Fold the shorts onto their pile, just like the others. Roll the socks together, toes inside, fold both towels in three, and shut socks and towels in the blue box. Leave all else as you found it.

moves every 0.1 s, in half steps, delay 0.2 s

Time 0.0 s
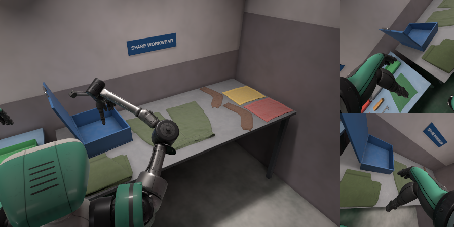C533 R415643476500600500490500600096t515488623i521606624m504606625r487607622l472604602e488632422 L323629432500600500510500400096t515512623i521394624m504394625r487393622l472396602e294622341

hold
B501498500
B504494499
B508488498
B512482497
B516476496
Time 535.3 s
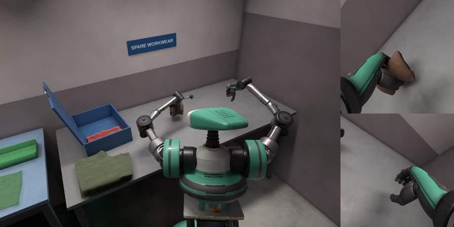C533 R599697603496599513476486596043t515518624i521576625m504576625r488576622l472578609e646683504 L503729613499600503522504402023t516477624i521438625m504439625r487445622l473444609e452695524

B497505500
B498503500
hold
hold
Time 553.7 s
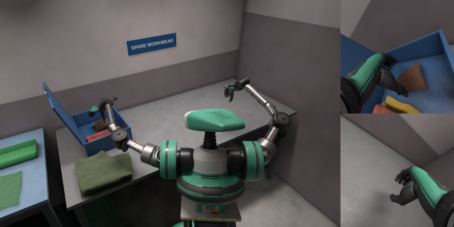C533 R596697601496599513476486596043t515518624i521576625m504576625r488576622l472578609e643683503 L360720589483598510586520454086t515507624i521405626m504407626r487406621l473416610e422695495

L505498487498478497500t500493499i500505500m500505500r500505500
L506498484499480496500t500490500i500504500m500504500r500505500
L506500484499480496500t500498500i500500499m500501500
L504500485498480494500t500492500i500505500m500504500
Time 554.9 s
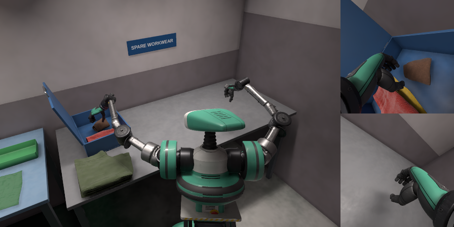C533 R596697601497599513476486596043t515518624i521576625m504576625r488576622l472578609e643683503 L362721579492600501600508496049t515485624i521421625m504421625r488420622l473418609e426694501

L502504489499486496500
L501502492500490497500
hold
L500500497500498500500
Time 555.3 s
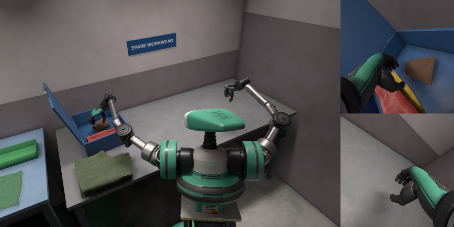C533 R596697601497599513476486596043t515518624i521576625m504576625r488576622l472578609e643683503 L363722578494600500600506506050t515485624i521421625m504421625r488420622l473418609e427693503

L500500500
hold
hold
L500498497500504500500
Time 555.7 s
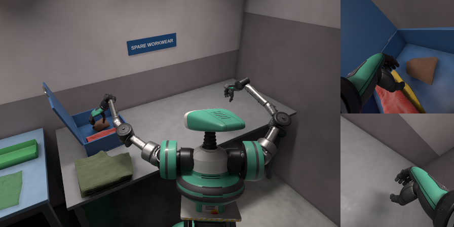C533 R596697601496599513476486596043t515518624i521576625m504576625r488576622l472578609e643683503 L363722577495600500600505507050t515485624i521421625m504421625r488420622l473418609e427693503

L501496494500508500500
L499494491500514500500
L499494491500518500500
L499494488500522500500
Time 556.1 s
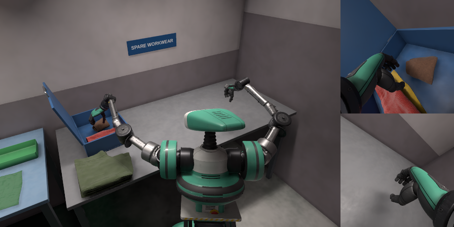C533 R596697601496599513476486596043t515518624i521576625m504576625r488576622l472578609e643683503 L363722577494600500600506504050t515485624i521421625m504421625r488420622l473418609e425694500

L501494487500522500500
L500492486500524500500
L500492486500524500500
L500492486500524500500
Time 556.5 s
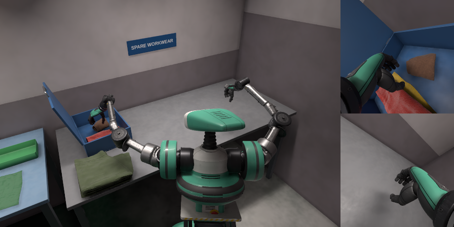C533 R596697601496599513476486596043t515518624i521576625m504576625r488576622l472578609e643683503 L363720575494600501599506489050t515485624i521421625m504420625r488420622l473418609e420695493

L500494486500524500500
L500494486500524500500
L498494484500524500500
L498494484500524500500
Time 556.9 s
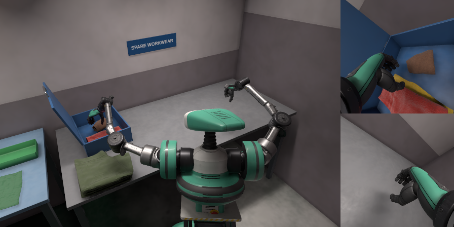C533 R596697601496599513476486596043t515518624i521576625m504576625r488576622l472578609e643683503 L363719572494600502595506470050t515486624i521421625m504420625r488420622l473418609e417697485

L497494482500524500500
L498494484500524500500
L498494484500524500500
L498496484500524500500
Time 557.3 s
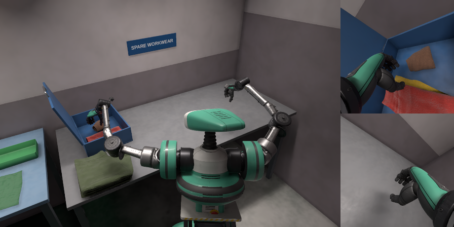C533 R596697601496599513476486596043t515518624i521576625m504576625r488576622l472578609e643683503 L363718568494600503589507454050t515486624i521421625m504420625r488420622l473418609e414698479

L497496482499522498500
L497496482499524498500
L497496482499524498500
L497498482498524497500
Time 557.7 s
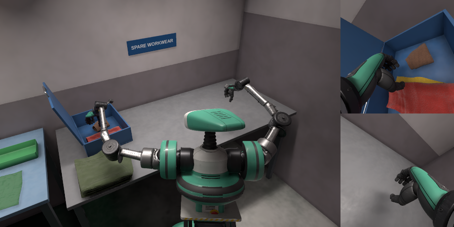C533 R596697601496599513476486596043t515518624i521576625m504576625r488576622l472578609e643683503 L362717566495600503581506442050t515486624i521421625m504420625r488420622l473418609e413699473

L497498482498522497500
L497496482498522497500
L496496481497524500500
L496496481497524500500
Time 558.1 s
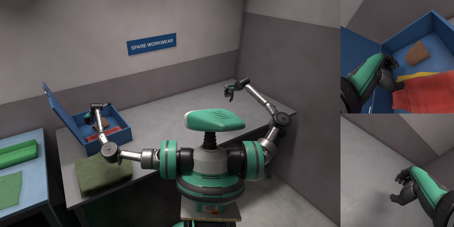C533 R596697601496599513476486596043t515518624i521576625m504576625r488576622l472578609e643683503 L362717562497600502569504428050t515486624i521421625m504420625r488420622l473418609e412699470

L496498481498524497500
L495498479498524497500
L495498479498522497500
L496498481499522498500
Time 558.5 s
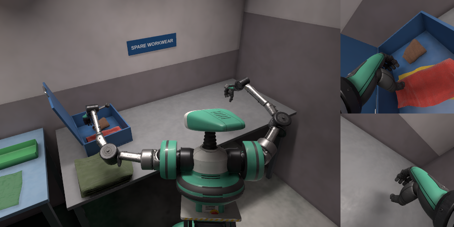C533 R596697601496599513476486596043t515518624i521576625m504576625r488576622l472578609e643683503 L361716558499600501555502417050t515485624i521421625m504420625r488420622l473418609e412699468

L497498482499520498500
L497500485499516498500
L499500488499512498500
hold
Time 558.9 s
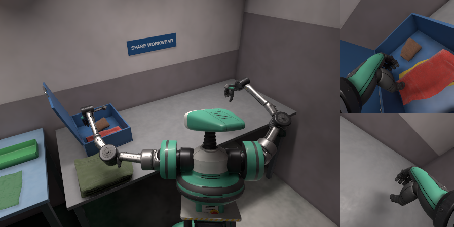C533 R596697601496599513476486596043t515518624i521576625m504576625r488576622l472578609e643683503 L361716555500600500544501410050t515486624i521421625m504420625r488420622l473418609e412699466

hold
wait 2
Lt500503500i500496501m500499500
Lt500511501i500490502m500492501r500496501l500498500
Lt500520500i500481500m500482501r500489501l499492499
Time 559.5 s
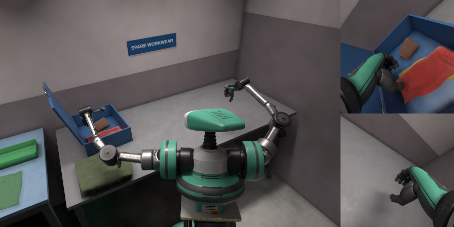C533 R596697601496599513476486596043t515518624i521576625m504576625r488576622l472578609e643683503 L361716554500600500541500409053t515487625i521418626m504420625r488420622l473418609e412699466

Lt500521499i500481499m500478500r500479501l499485496
Lt500516498m500482499r500482499l500483494
Li500492498r500487499
Lr500493499
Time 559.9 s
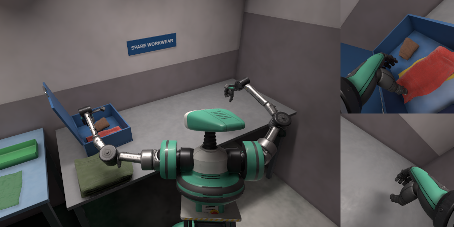C533 R596697601496599513476486596043t515518624i521576625m504576625r488576622l472578609e643683503 L361716554500600500541500409096t515510624i521397625m504396626r487399622l472400605e412699466

Ll500496498
hold
L502498503
L507498507 B499502502
L516500516500502500500 B499503505
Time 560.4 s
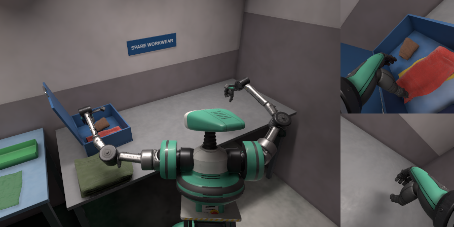C533 R596697601497599513476486596043t515518624i521576625m504576625r488576622l472578609e643683503 L361716554500600500541500409096t515512623i521394624m504394625r487394622l472395602e412699466

L523500523500504500500 B498505509
L529500531500506500500 B497505511
L538498536500506500500 B496507513
L545498542500506500500 B496508515
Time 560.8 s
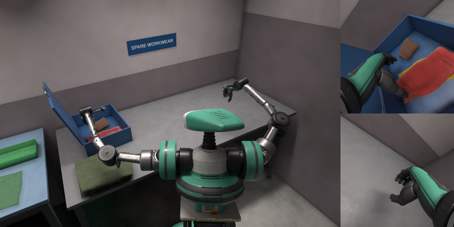C533 R591698602496599513474486595043t515518624i521576625m504576625r488576622l472578609e640683505 L361716554500600500541500409096t515512623i521394624m504394625r487394622l472395602e409699465

L552498549500506500500 B496510517
L557502555500508500500 B496510519
L562502559500508500500 B495511521
L564498562500510500500 B494512523
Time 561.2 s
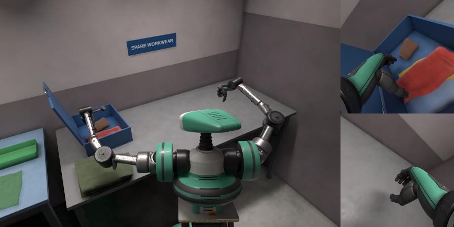C533 R579697603496599513469486594043t515518624i521576625m504576625r488576622l472578609e633683508 L361716554500600500541500409096t515512623i521394624m504394625r487394622l472395602e405699462

L569498566502510499500e505490538 B494513523
L570500568502510499500e505490538 B494513524
L574500570500510500500e508490539 B494513525
L576500571500510500500e510490545 B493513525
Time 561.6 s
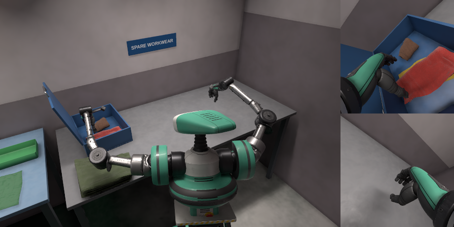C533 R562697603495599513463486592043t515518624i521576625m504576625r488576622l472578609e622683511 L361716554500600500541500409096t515512623i521394624m504394625r487394622l472395602e398697458

L576496571500510500500 B494514525
L573496568500510500500 B494514525
L571500565500510500500 B494513525
L568502564502510499500 B494512523
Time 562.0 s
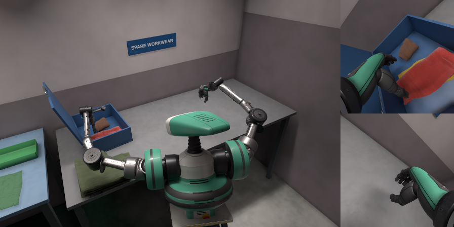C533 R544697602494599512457486589043t515518624i521576625m504576625r488576622l472578609e610683515 L361716554500600499541499409096t515512623i521394624m504394625r487394622l472395602e393695456

L566498561502508499500 B494512522
L563496558500508500500 B495511520
L554498552500508500500 B495510519
L551498547500508500500 B496509517
